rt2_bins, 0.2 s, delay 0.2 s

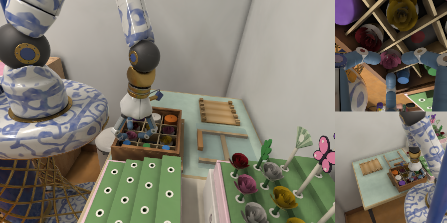R 319 4 845, -15 0 -99, 40 -91 -6, 38, tips 0 -27 132, 24 13 132, -23 13 132. Base. Camera 441 -452 1247, -3 83 -55, 99 9 8

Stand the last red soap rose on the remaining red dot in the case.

0 149 122 136 125 125 121 173 128 126 128 129 129 128 126 128 128 128 128 128
